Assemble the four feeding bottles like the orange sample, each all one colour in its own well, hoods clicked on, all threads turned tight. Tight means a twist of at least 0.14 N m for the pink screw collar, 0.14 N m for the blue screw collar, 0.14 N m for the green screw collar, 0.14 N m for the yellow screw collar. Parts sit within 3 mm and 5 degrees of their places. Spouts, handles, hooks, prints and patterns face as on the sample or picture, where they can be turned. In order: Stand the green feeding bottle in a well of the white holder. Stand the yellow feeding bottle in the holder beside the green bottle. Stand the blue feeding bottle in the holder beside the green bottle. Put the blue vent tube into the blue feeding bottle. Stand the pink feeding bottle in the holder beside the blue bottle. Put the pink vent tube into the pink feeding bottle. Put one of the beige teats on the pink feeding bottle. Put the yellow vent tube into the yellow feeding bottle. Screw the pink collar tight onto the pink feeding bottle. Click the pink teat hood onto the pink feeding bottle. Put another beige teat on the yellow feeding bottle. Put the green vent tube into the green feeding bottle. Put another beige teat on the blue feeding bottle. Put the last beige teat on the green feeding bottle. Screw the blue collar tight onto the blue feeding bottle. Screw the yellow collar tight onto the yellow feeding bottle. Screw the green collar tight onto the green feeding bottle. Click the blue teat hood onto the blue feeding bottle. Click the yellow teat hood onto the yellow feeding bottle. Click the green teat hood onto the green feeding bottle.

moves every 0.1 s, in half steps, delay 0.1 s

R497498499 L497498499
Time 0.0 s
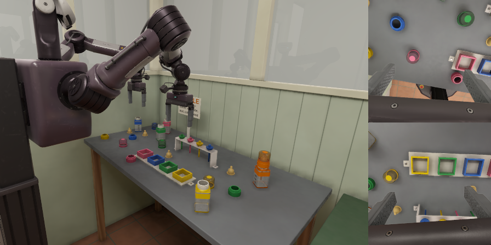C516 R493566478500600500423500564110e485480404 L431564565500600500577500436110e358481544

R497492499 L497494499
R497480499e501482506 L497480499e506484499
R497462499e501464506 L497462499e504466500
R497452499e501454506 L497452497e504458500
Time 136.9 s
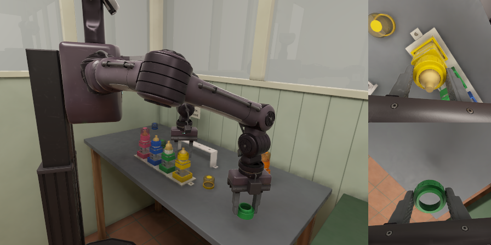C516 R546607389500600500599500513050e486508356 L500601471500600500400500505049e472499532

L496500502500614500500e495462476
L496500502500614500500
L496500502500616500500
L496500502500616500500
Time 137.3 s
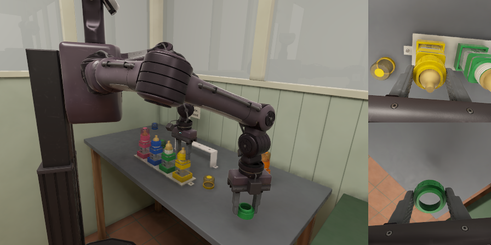C516 R546607389500600500599500513050e486508356 L500602471500600500440500580049e471491528

L496500502500616500500e498488481
L496500502500614500500e501502493
L496500502500614500500e503506497
L496500502500616500500e504510498
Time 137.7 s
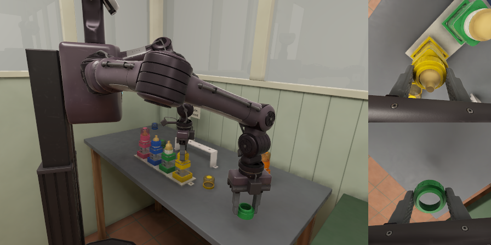C516 R546607389500600500599500513050e486508356 L500602471500600500524500597049e470487525

L496500502500614500500e502504495
L496500502500614500500e501502493
L496500502500614500500e502504495
L499500503500616500500e503508497
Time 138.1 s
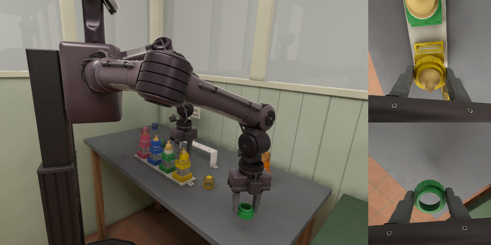C516 R546607389500600500599500513050e486508356 L499602471500600500590500544049e470487525

L499500503500616500500e501504493
L496500502502612499500e501504493
L496500502502598499500e502504495
L499500503500578500500e503506497
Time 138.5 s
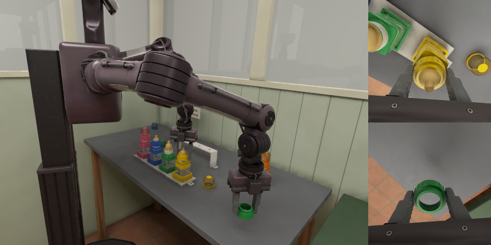C516 R546607389500600500599500513050e486508356 L499602471500600500591500459049e470488525

L499500503500560500500
L496500502500544500500
L496500500500534500500
L496500500500528500490
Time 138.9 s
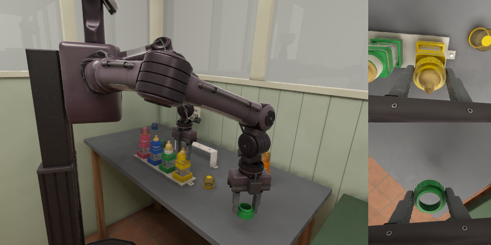C516 R546607389500600500599500513050e486508356 L500602471500600500565500424051e470487525

L496500502500518500500
hold
hold
hold
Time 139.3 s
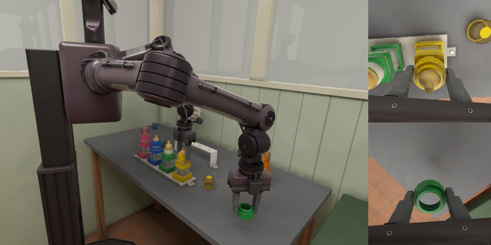C516 R546607389500600500599500513050e486508356 L500602471500600500556500417050e470486524

hold
L496498502500504500513
hold
L496486502
R497496503 L496470502
R490488511499494498500 L496444502
R481478526499486498500 L495426504
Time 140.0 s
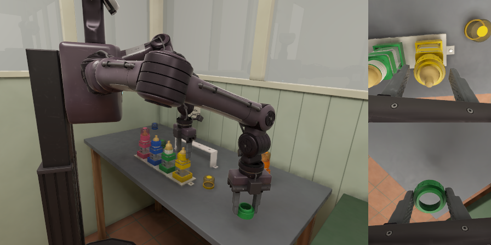C516 R546606390500600500599500513050e486508356 L500598471500600500555500417063e469484525

R467462548500474500500 L493424519500498500500
R454450567501464502500 L488436536500492500500
R444438585500456500500e505478506 L482458566500484500500
R438436595500450500500 L476480588500480500500
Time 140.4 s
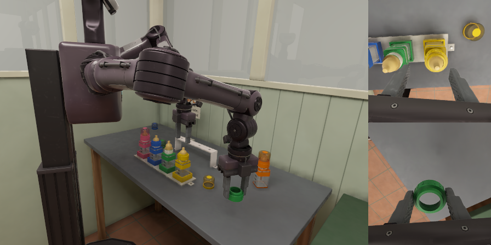C516 R538598401500600500594500535050e485507355 L498583477500600500558500419063e463474531

R436434600501448502500e523470527 L473494605500476500500
R437438602501446502500e531456539 L470498613500474500500
R434448601500446500500e533442549 L468500613500474500500
R431462600500446500500e536442558 L467500614501474502500
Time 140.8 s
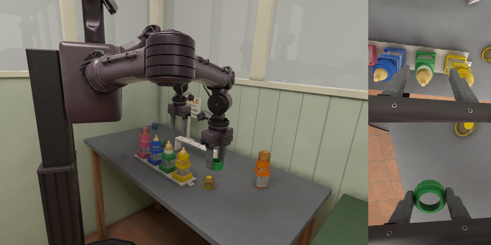C516 R525584423500600500572500570050e489499360 L493581500500600500572499431063e455471549

R432478602501446502500e539442575 L468498613501474502500
R434490601501446502500e540452583 L468498613500474500500e434512577
R434496601501446502500 L469500615500474500500e430540587
R433498603501444502500 L469500615502472499500e425558590
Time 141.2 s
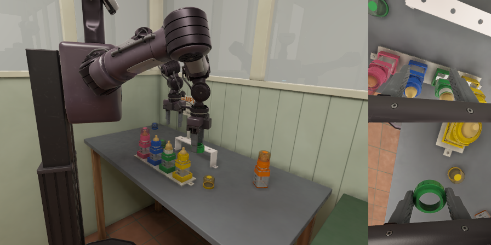C516 R510580445500600500537500593050e496487375 L486581525500600499585500447063e441472567

R434498605500444500500 L467500616502472499500e422562575
R433500603502446499500 L468498613500474500500e418546557
R432502602503446501500 L468498613501474502500
R434504596501446502500 L469500611503474501500
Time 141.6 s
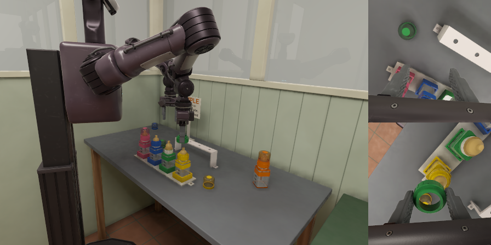C516 R496580469500600500496500600050e504481398 L479581551500600499594499466063e422484585

R443516586500452500500 L473506598502476499500
R450530574502460499500 L478514583500480500500
R464530552503470501500 L485520558503486501500
R480522529503482501500 L491520533503492501500
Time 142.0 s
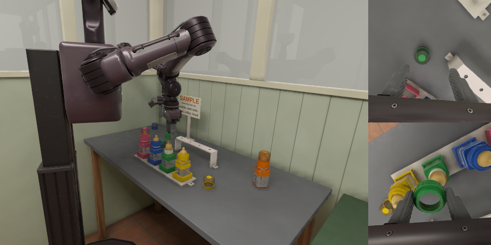C516 R483585487500600499462500592050e505482422 L474584572500600499598500482063e407490591

R493510510 L495512509
R497502499500498500500 L499502498
hold
R498498496
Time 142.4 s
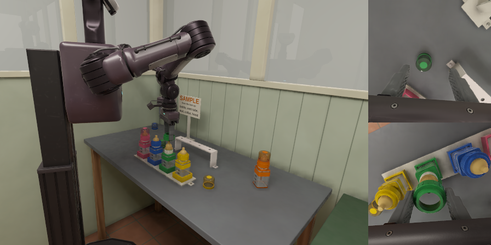C516 R482587490499600500456500590050e505484427 L474586575500600500599500484063e406492591

hold
hold
hold
R502498495 L499498494
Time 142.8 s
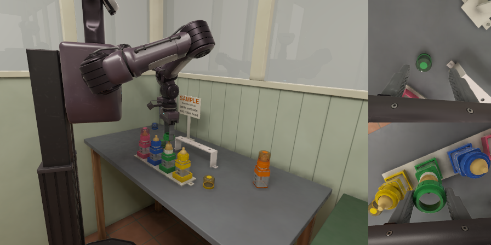C516 R482587490499600500457500590050e505484427 L473586575500600500599500484063e406492591

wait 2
L498498496
hold
R497506499 L496500502500496500500
R497518497 L492502512500492500500
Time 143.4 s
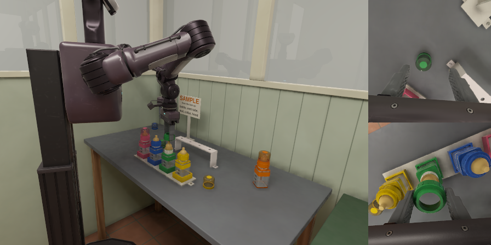C516 R482587490500600500457500590050e505484427 L474586575500600500599500484063e406492591

R497528497 L487510530500486500505
R497534499 L480518553500476500500
R497536499 L472524572500466500500e465538510
R499532498 L465528591502458499500
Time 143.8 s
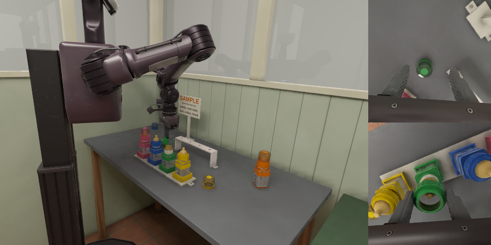C516 R482593490499600500457500590050e506487429 L471589582500600499600500496064e402495592

R498526496 L463532601502452499500
R498520496 L462532603502450499500
R498516496 L461530602500452500500e484530503
R500514496e498502510 L461530602500452500500
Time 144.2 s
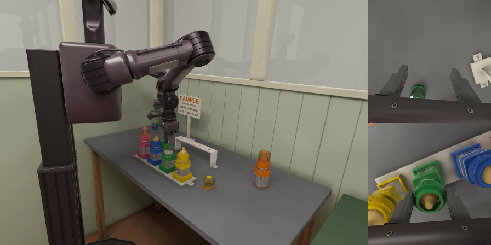C516 R482599490499600500457500590050e506491431 L463596604500600500595500531068e394503593

R501510497500512500500 L460532604503450501500
R499504498500534500500 L462530605503450501500
R499504498502562499500 L463530603502452499500
R499504498502588499500 L463530603502452499500
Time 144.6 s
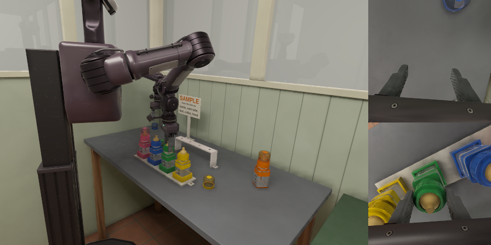C516 R482600490500600500468500595050e507492431 L455604627500600499577501564068e395507594

R499504498500606500500 L465528597502456499500
R498504496500612500500 L470526584502462499500
R498504496502612499500 L475520564502468499500
R498504496500612500500 L483512541500478500500
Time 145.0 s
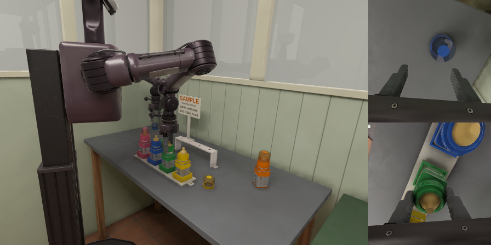C516 R482601490500600500540500592050e509498429 L447611649500600500551500586068e405510594

R498504496500612500500 L491504519503490501500
R497504495502612499500e502526499 L496500506503496501500
R497504495500612500500e501504502
R497504495500614500500e501504502
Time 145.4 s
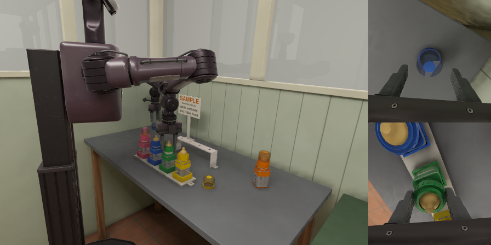C516 R482601490500600500595500531050e510504427 L445613656500600500542500591068e412514593

R497506495500612500500e497498508
R496506495500612500500e499502507
R496506495500612500500 L497496495
R496506495498612501500e501504506
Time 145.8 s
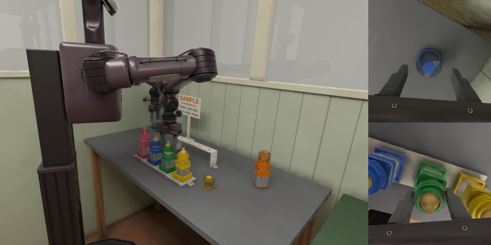C516 R482601490501600501586500449050e510503427 L445613656500600500542500591068e412514593

R496506495499612503500
R496506495500612500500e500498504
R494506496500612500500e499498507
R494506496501612502500e498508505
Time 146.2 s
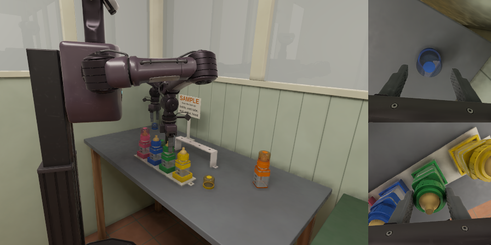C516 R482601490501600500519500402050e510503427 L445613656500600500542500591068e412514593

R494506496501612502500e497504508
R495506498501612502500
R495506498501612502500e500502504
R495506498501612502500e501502502
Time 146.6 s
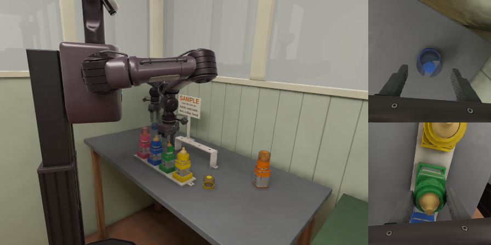C516 R482601490501600500439500421050e510504428 L445613656500600500542500591068e411514593

R495506498501612502500e502508499
R495506498501614502500e501504502
R495506498501612502500
R496506500501612502500e502516499
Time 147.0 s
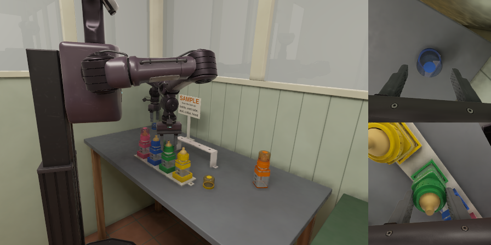C516 R482601489500600500400500493050e510503428 L445613655500600500542500591068e412514593

R497504499501602502500e499500503
R497504499501580502500
R497504499500554500512
R497504499500526500500
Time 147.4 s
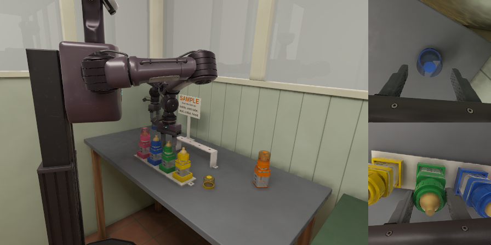C516 R482601489500600500421500562050e510505427 L445613655500600500542500591068e412514593

hold
hold
R498498496502490499500
R498498496502466499500e499486503
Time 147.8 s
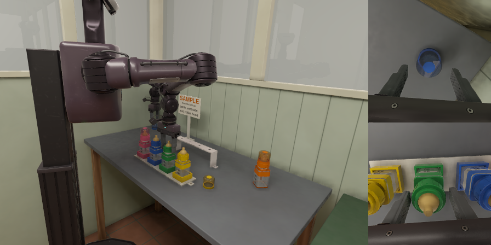C516 R482602490500600499429500570062e510506428 L445613656500600500542500591068e412514593

R498498496500440500500
R498498496500416500500
R499500498500402500500e494476511
R499500498500398500500
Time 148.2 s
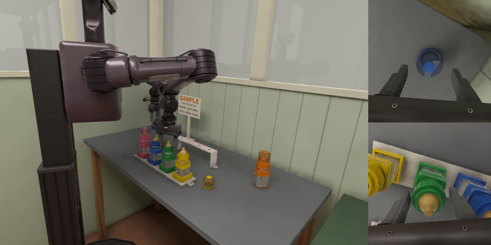C516 R482602490500600500406500534062e510503428 L445613656500600500542500591068e412514593

R499498498500398500500
R499496498500398500500e490468516
R498498496500396500500
R499498498500396500500
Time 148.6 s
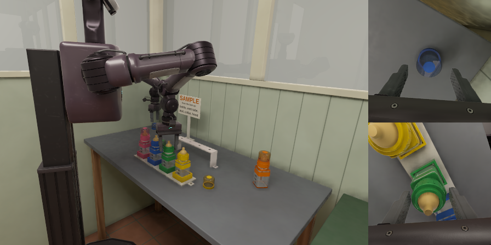C516 R482602490500600500409500459062e508496430 L445613656500600500542500591068e412514593

R498498496500398500500
R499498498500398500500e486470517
R497498499500398500500
R499498498500398500500
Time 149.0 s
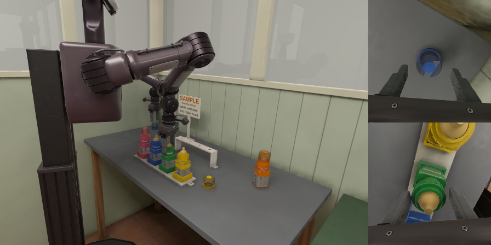C516 R482602490500600500465500406062e506490433 L445613656500600500542500591068e411514593

R498500496500398500500e484472518
R498498496500396500500
R499498498500396500500
R499498498500398500500e482474517
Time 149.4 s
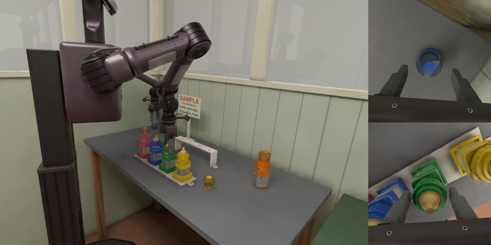C516 R482602490500600500542500409062e502483436 L445613656500600500542500591068e411514593

R499498498500398500500
R498498496500396500500e478472519
R498500496500406500500
R499498498501424502500
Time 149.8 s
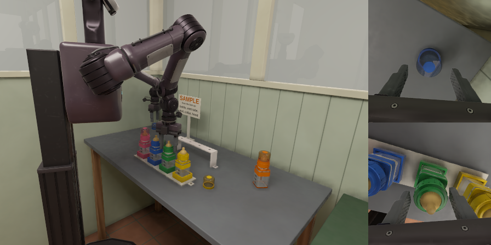C516 R482602490500600499594500466062e498477440 L445613656500600500542500591068e411514593

R499498498501450502483
R498498496502476499500
hold
hold
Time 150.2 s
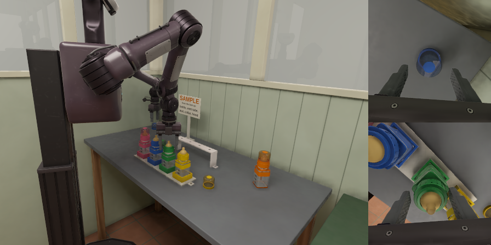C516 R482602490500600500600500506062e495475441 L445613656500600500542500591068e411514593

R499500498
hold
R499500498500500500492
hold
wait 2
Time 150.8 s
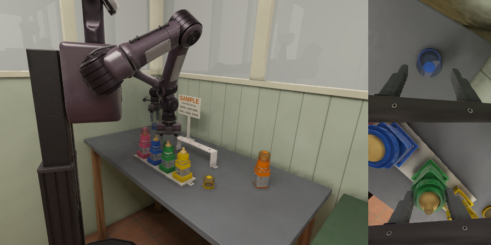C516 R482601490500600500600500506050e495475441 L445613656500600500542500591068e412514593

hold
L497496495
hold
L497496495
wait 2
R499500498500526500500e503506503 L498504496
